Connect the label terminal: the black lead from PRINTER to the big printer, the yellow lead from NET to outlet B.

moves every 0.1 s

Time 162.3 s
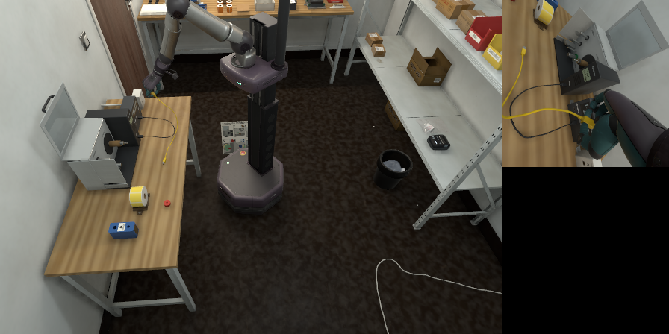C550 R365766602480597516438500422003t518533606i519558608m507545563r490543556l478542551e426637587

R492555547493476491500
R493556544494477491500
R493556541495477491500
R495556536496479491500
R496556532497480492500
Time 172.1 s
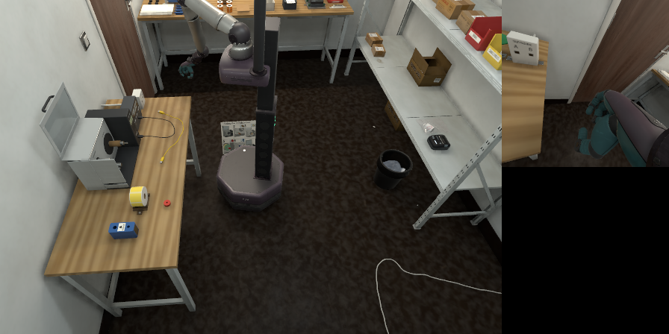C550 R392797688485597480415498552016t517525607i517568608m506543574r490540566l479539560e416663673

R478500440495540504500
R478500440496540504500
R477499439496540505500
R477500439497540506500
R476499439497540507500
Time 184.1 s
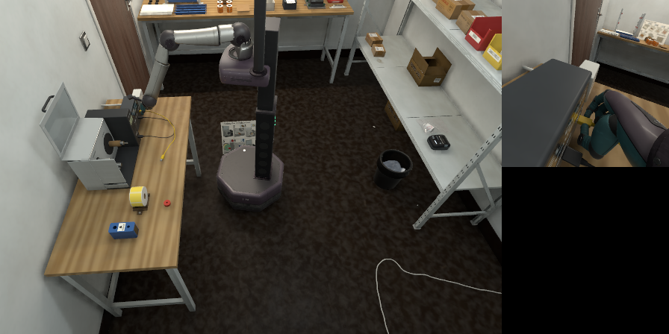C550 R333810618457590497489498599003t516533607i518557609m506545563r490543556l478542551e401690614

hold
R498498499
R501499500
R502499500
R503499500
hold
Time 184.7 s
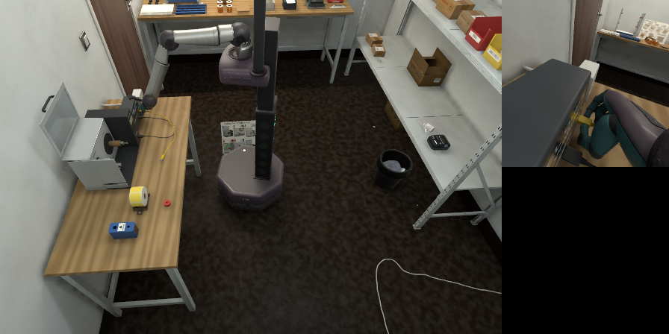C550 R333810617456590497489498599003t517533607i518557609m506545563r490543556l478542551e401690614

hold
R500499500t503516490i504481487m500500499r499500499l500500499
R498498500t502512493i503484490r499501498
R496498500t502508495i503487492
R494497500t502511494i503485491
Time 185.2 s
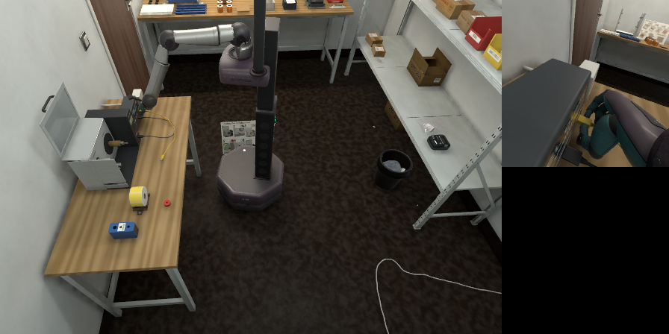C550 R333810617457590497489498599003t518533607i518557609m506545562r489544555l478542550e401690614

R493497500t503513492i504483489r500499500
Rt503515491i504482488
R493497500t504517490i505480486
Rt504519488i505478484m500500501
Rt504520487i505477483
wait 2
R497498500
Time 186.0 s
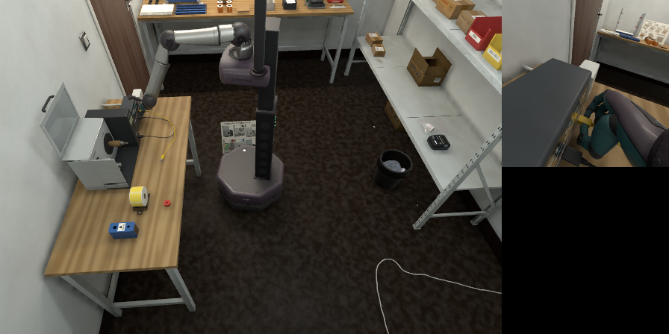C550 R333810617457590497489498599003t517533607i519557609m506545563r490543555l478542550e401691614

R501499501
hold
R501499501
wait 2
Rt503516491i504482488
Rt501506497i501493496
Rt500499500i500501500
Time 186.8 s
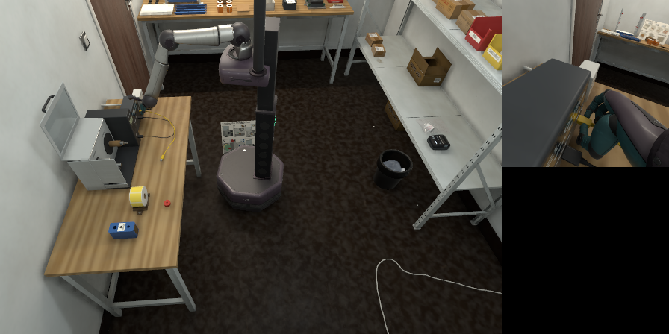C550 R333810617456590497489498599003t518533607i518557609m506545563r490543555l478542550e401690614

Rt500497500i500503500
Rt500494500i500505500
Rt500494501i499508499m500499505r500497503l501498502
Rt500498500i499505499m500500506r500498506l501498505
Rt500502499i499502499m500500506r500499504l501497505
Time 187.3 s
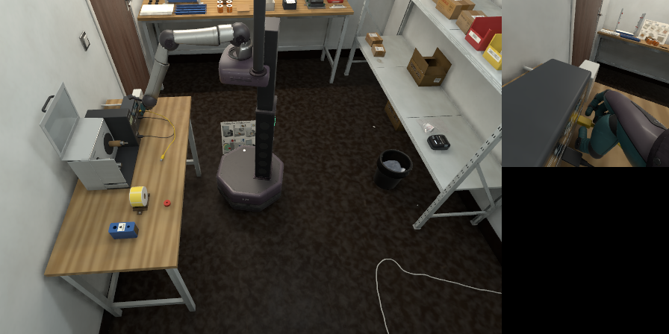C550 R333810618456590497489498599013t518527607i518565608m506545568r490540559l478540554e401690614

Rt500504498m500500506r500500506l501499505
Rt500502499m500499505
Rt500501500i500499500m500500502r500500504l500501503
Rm500500502l500500502
Rr500500502l500500502
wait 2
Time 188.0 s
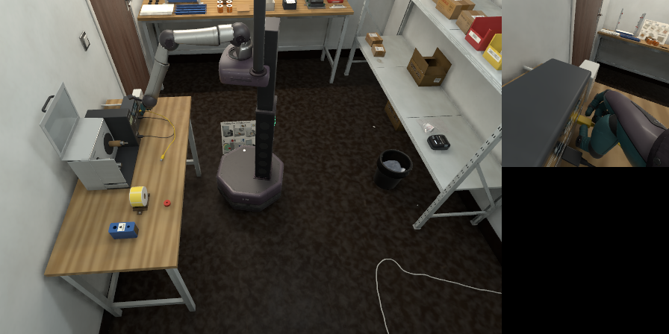C550 R333810617456590497489498599009t518530607i517564608m506544574r490540566l478539559e401690614

R506486501t499495500i499505499
R512471500500499500500e502468498
R523455497500498500500e506447495
R534449490500494500500i500501500e510440492
R541459473500486500500
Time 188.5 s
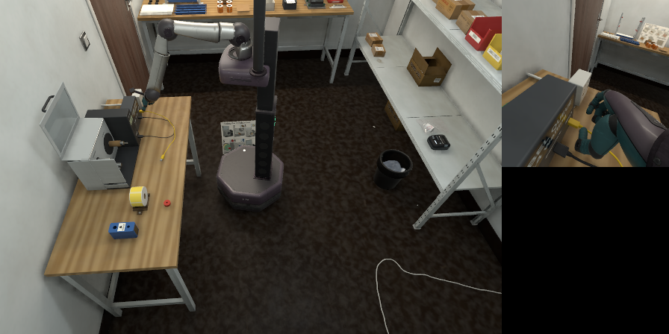C550 R340796615456590495485498599016t517525606i517569607m506544574r490540566l478539560e402676613

R543475454500476501500
R541492438499469501500
R538501431499466501500
R536504429498466500500
R535505429498465500500
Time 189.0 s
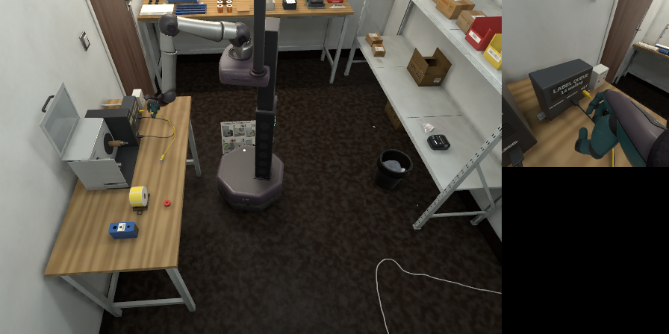C550 R355793592461589478449498586016t517525606i517569607m506544574r490540566l478539560e409665601

R535505428498465500500
R535506428498465501500
R535506428498465501500
R534506428498465501500
R534507428498465500500
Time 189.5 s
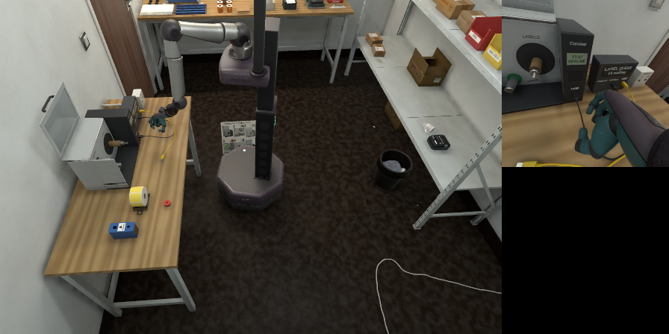C550 R372796558478589459411499546016t517525606i517569607m506544574r490540566l478539560e412667591

R532512431498466500500
R526529444499472500500
R519544462499480500500
R511540479
hold
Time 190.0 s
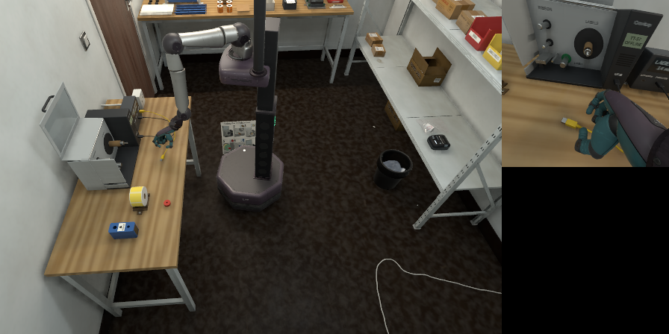C550 R381809539493588453401500515016t517525606i517569607m506544574r490540566l478539560e413679585

R501507499499499500500
hold
hold
hold
R499508495t500502500i500498500
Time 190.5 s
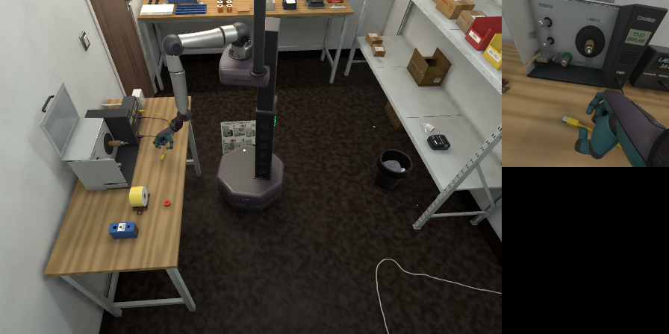C550 R381810539493588453401500515016t517525606i517569607m506544574r490540566l478539560e412681585

R497517490500501500500t501505498i501495498m500500498r500500498l501500498
R496523487t500502499i500498499m500499500r500500499l501500500
R496522488t500499500i500500501m500500501r500500501
R497518492500501501500r500500501l500500501
R499514495
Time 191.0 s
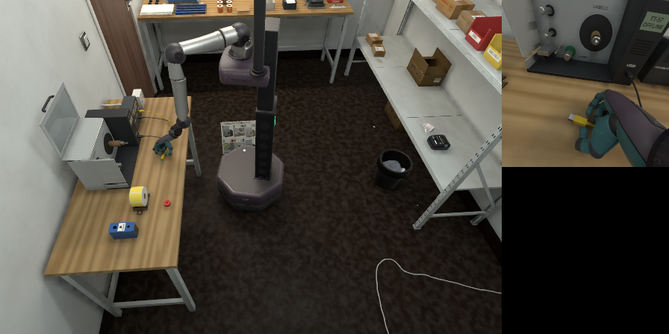C550 R380818534493588453401500516014t517527606i517567608m506544574r490540566l479539559e414690582

R500511497
R500509497
R501507499
hold
Rt500500501
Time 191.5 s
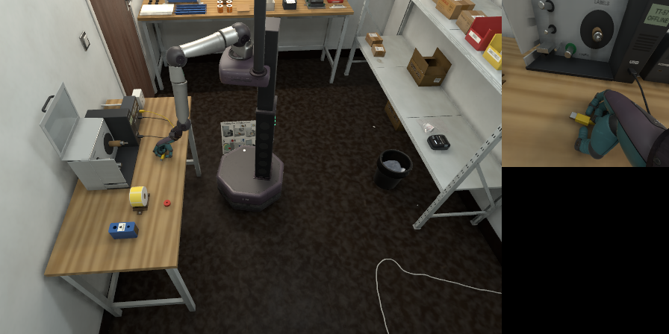C550 R379821533492588453401500516014t517526606i518567608m506544575r490540566l479539560e414693581

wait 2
Rt500504501i500495501
hold
Ri500495500
Rt499503500i500495500
Ri500495500
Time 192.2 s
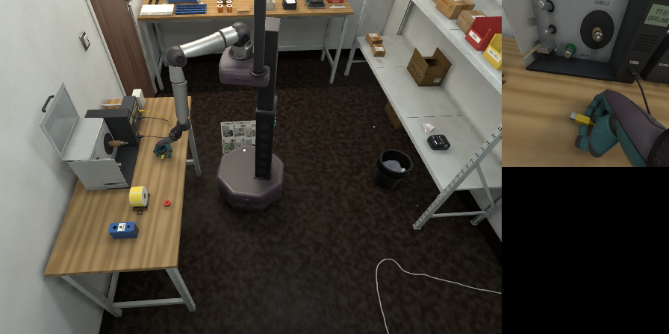C550 R379821533492588453401500516007t518531606i518561608m506544575r490540566l479539560e414693581

Rt499499500i501495500
Rt499497500i500495500
hold
Rt499501500i500501500
Rt500505499i500499499m500500498r500500498l500500498
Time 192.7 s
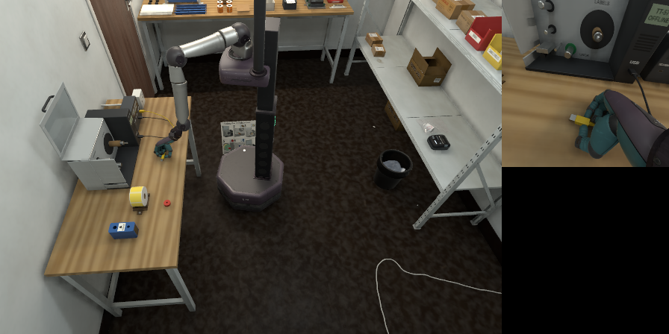C550 R379821533492588453401500516006t518530605i519557607m506544575r490540566l479539559e414693581

Rt500506499i501498499m500500497r500500497l501500497
Rt499504499m500500497r500500497
Ri500496499m500500497r500500497l501501497
Rt499502499m500500497r500500497
hold
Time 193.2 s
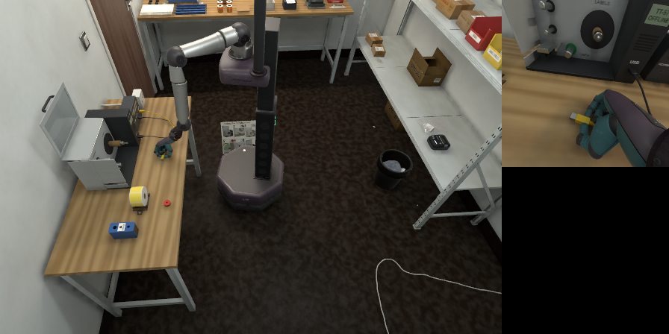C550 R379821533492588453401499516003t519533606i518558607m506544569r490540561l479540555e414694581

R502502501m500500497r500500497l500500498
hold
Rm500500497r500501497l500500498
R502500501
R502492501m500500497r500501498l500501498
R502480501
R501460503500501500500t499501499m500501498r500501499l500501499
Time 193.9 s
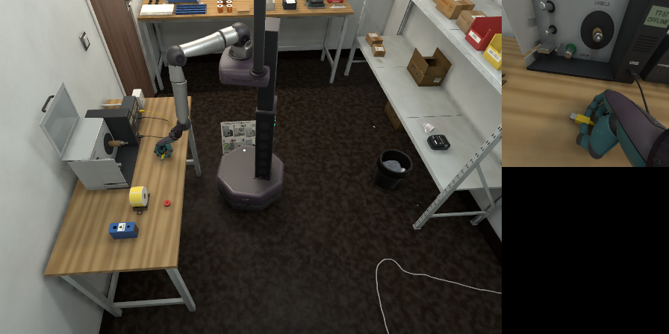C550 R379819533492588453401500516003t518533606i518558608m506544564r490541557l478541551e414691581

R500446510500503500500t499499500i500497499m500501500l500501500
R498450530500509500500m500500502r500501502l500500502
R497464552500516500500t500500499i501497498r500500502
R496481571500521500500t500502499i501497498
R495491578500524500500
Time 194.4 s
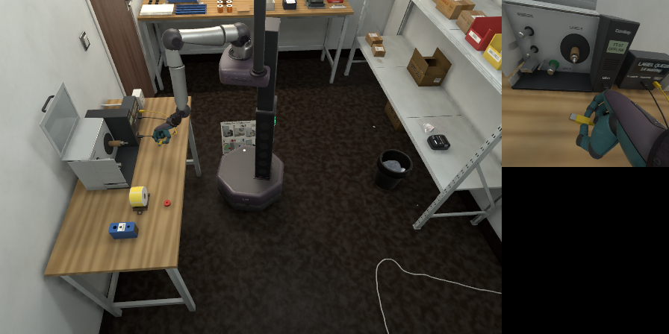C550 R378802547485588455405500531004t518532606i519558607m506544566r490542558l478541553e412674587

R495497580500525500500t500503499i500496498m500500499r499500499l501500499
R495500580500525500500
R495500580500525500500i501495498m500500498r500501498
R494500581500525500500t500501499i501496498l500501499e489499530
R494500581500525500500e490499530
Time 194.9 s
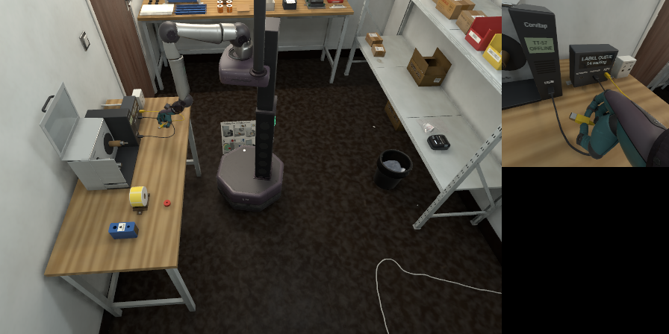C550 R374802580471588463422500562003t518533606i519558608m506544564r490543557l479541552e407672600

R494500580500525500500t499499499i500497498m500500501r500500501l500500501
R494500580500525500500m500500503r500499502
R495500580500525500500r500499503l501499502
R495500580500525500500t500501500m500500503l501499502
R495500580501525500500
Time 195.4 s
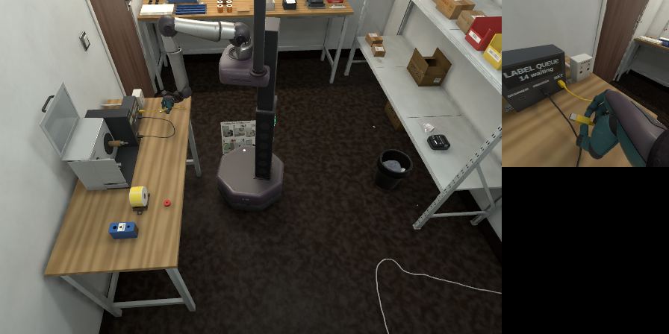C550 R370802614459588475448500586004t518532606i518558607m506544567r490542560l479541554e403672614

R494500579501525500500
R493500580501525500500
R492502578500525500500
R489505574500523500500
R483516556500518500500
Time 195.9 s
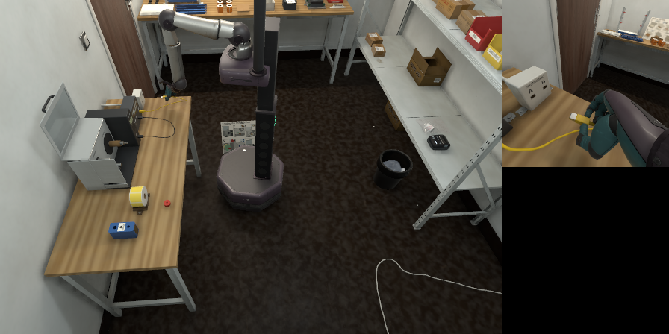C550 R366803647453588491482500598004t518532606i518558607m506544568r490542560l479540554e401672629

R478524536500512500500
R482522517
Rt500502499i500497499
R497503502m500500499
Rt500501499i500498499
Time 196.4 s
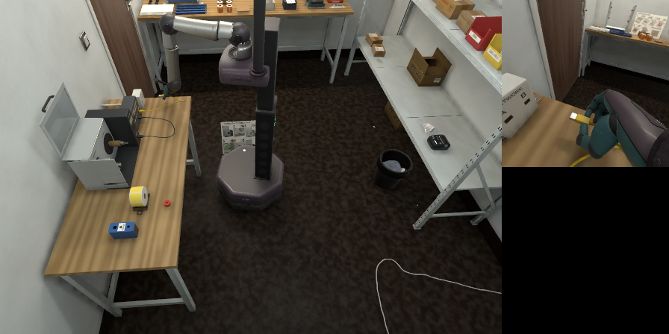C550 R359810656453588496492500600003t518533606i518558608m506544568r490542560l479540554e400679633

Rm500499500
Rm500500501
R493499499501500500500
R478499497502500499500
R464499495503500499500
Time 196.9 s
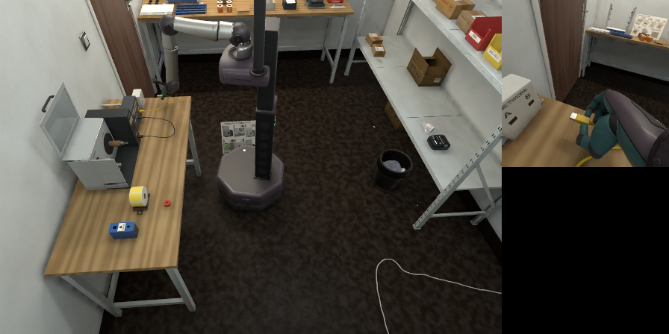C550 R355810655453588497492499600003t518533606i518558608m507544568r490542560l479540554e400680632

R456499495503500499500
R460499495503500499500
R468499496
R476498498
R481499499
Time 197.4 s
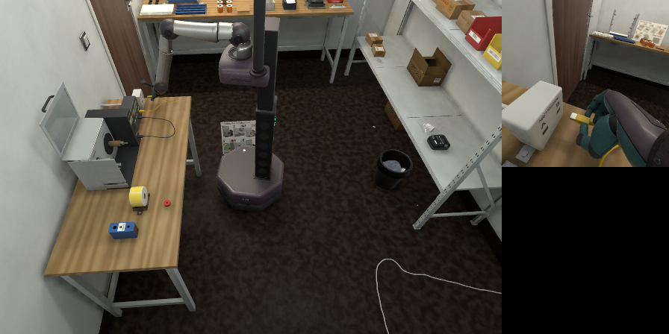C550 R340810653454589500492496600003t518533606i518558608m507544568r490542560l479540554e400684630

R486499500
R491499500
hold
hold
hold
R499499501
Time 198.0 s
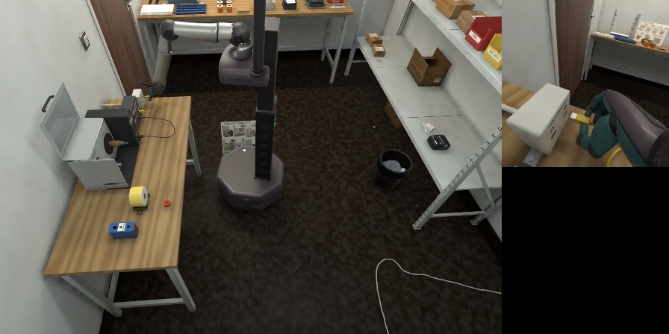C550 R337810653454589500492496600003t518533606i518558608m507544568r490542560l479540554e400686631

R497499501
R497500501
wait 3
R501499501
hold
R499499500
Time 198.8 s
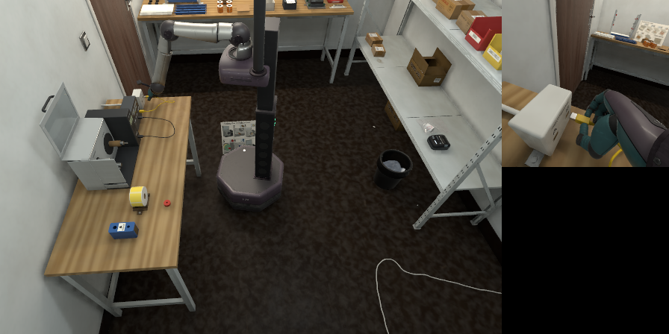C550 R336810653454589500492496600003t518533606i518558608m507544568r490542560l479540554e400686631

R496499500
R494499500
R493499500
R494499500
hold
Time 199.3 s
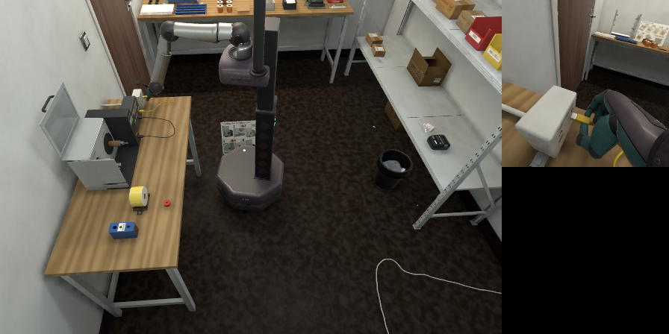C550 R333810653454589500492496600003t518533606i518558608m507544568r490542560l479540554e399687631

hold
hold
R498499501t500502499i501495498
R495498500t501508496i502490495
R494498500t501514493i503485491m500500499r500500499l500500499
R493497499t503519489i505480486m500500497r500501498l500501498
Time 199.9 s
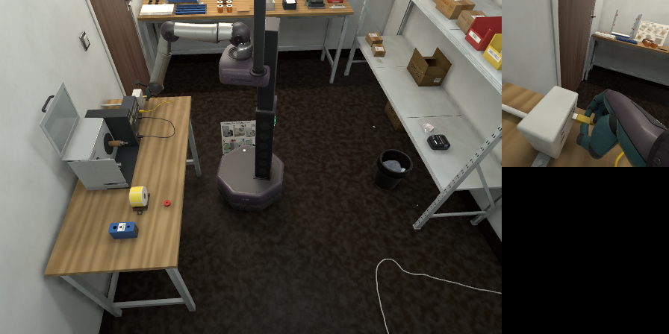C550 R333810653454589500492496600003t518533606i518558608m507544568r490542560l479540554e399688631

Ri504480486r500501497
R495497499t503520488i505479486m500500497l500501498
Ri505479486m500501498r499501498
R496498500m500501498
hold
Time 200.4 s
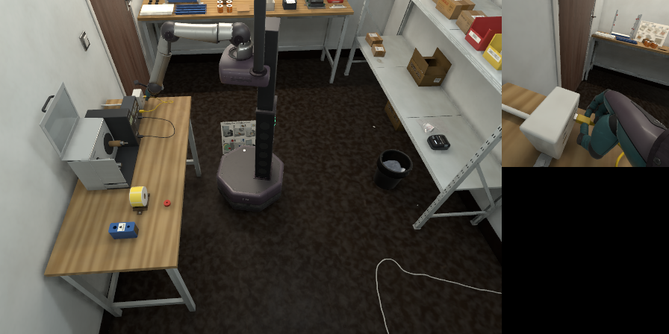C550 R332810653454589500492496600003t517534606i518558608m507545563r490543557l478542551e399688631

hold
R494497499
R492496499
R490496499
R490496499
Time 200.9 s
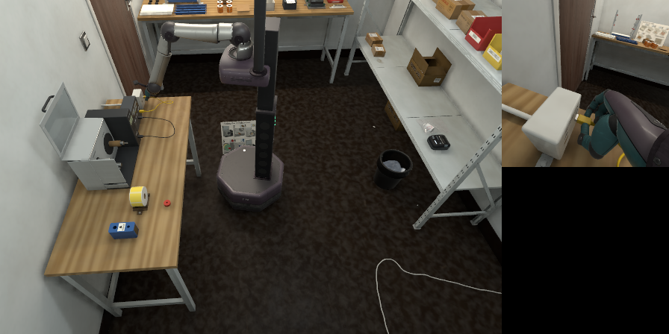C550 R331810653454589500492496600003t516534606i518558609m507545563r490543556l478542551e399689632

R491496498
hold
hold
R495497499
hold
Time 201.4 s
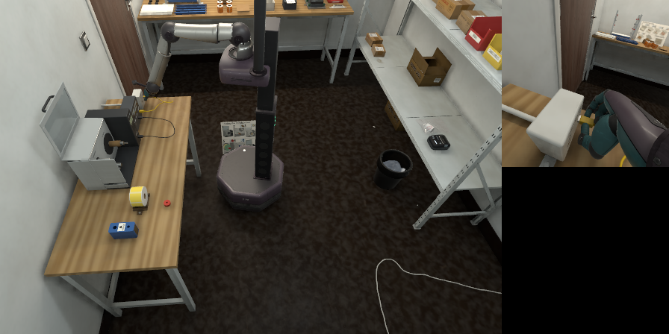C550 R330809653454589500492496600003t516534606i518559609m507545563r490543556l478542551e399689632

hold
R498498500t502510495i502488493
R500499500t500501500i500499500
R501499501t500498500i500502500
Rt500495502i499504500
R505500501t500496500
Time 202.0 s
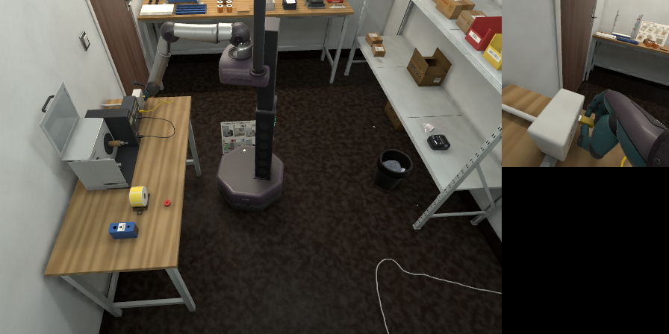C550 R330809652454589500492496600008t516531607i518561609m507545563r490543556l478542551e399689632

R509501502i499503500m500500501r500500501
R513501502t501501499i500502499m500499505r500499502l500498504
R513502502m500498507r501497504l500499503
R513502502i500500499m500499507r500499503l501498504
R512502502t501500500m500500506r500497504l501498503
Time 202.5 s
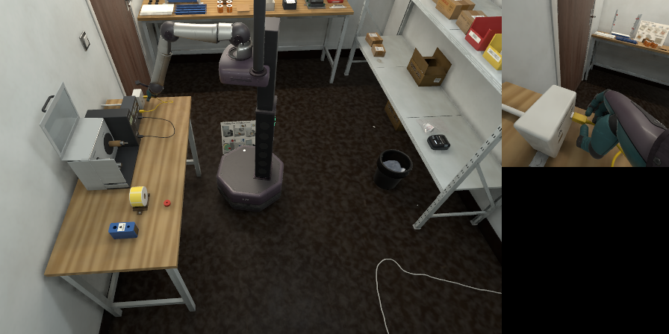C550 R334811653454589500492496600008t517531606i518564608m507543571r490541560l478539555e399688631

R509501502r500498503l501498503
Rr500499503l500500502
Rm500500501r500500502
Rl500500501
Rr500500502l501500502
Rr500501501
Rt500505500i500495500r500501501
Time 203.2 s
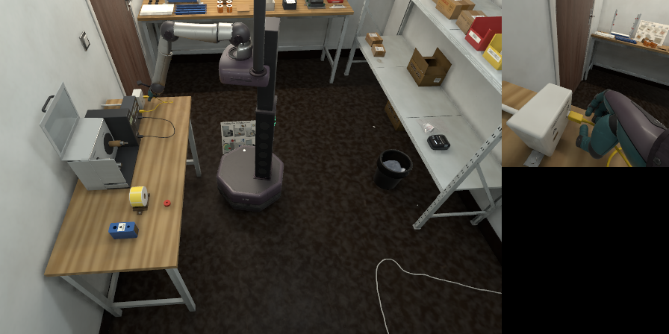C550 R336811654454589500492496600008t517531606i518564608m507543574r490540565l479539560e399687631

Rr500501501
Ri501495500
Ri501495500
Rt500496500i501495500
Ri500495500
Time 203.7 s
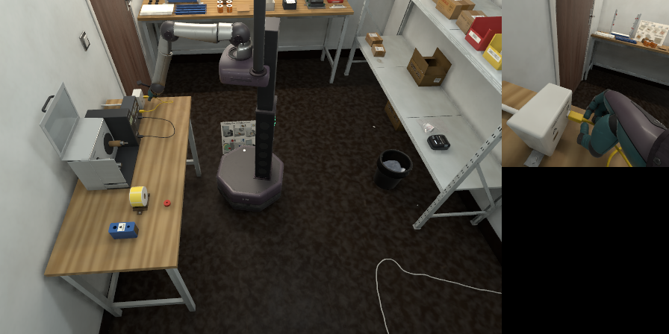C550 R336811653454589500492496600001t517533606i519555608m507543574r490540566l479539560e399687631

Ri500495500
Rt501506498i501496497r500500499l500500499
R501499500t501514494i502490493m500500497r500500497l500500498
Rt503520489i504485488l501500497
Rt502515492i503487491m500500497r500500497
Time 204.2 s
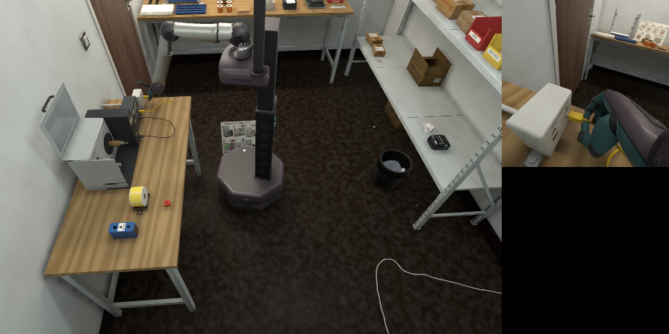C550 R336811654454589500492496600000t518537604i520551606m507544571r490540563l479539557e399687631

Rt501515492i502486491m500500497r500500497l501501497
Rt501511495i502490494m500500497r500500497
Rt501508497i502492496m500500497r500500497l500500498
Rm500500497r500500497l500500498
Rm500500497l500500498
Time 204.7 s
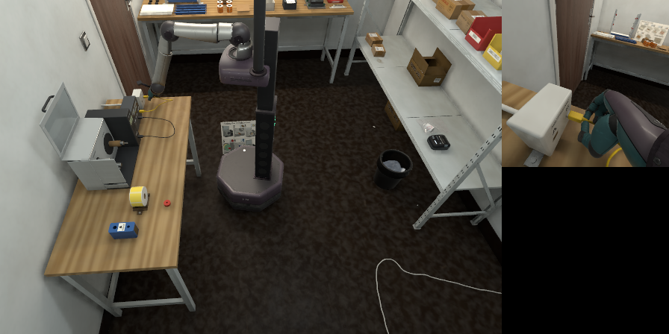C550 R336811653454589500492496600000t518537605i519552607m507544566r490540559l479539554e399687631

Rt501511495i502489494m500500497r500501497l500501498
Rt502513493i503487492m500500497l500501498
Rt502516491i503485490m500501498
R498499500t503518489i504483487r499501499l500501499
R496498500t503520488i504481486
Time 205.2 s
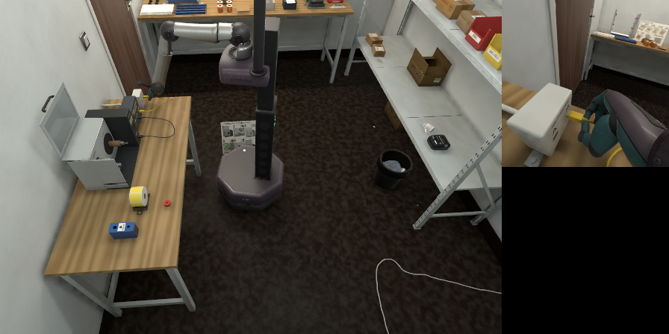C550 R336811653454589500492496600000t518538605i519552607m507544563r490541557l479541551e399687631

R494498499r499502499l500501499
R492497498
R490496499
R488495498i504482486
hold
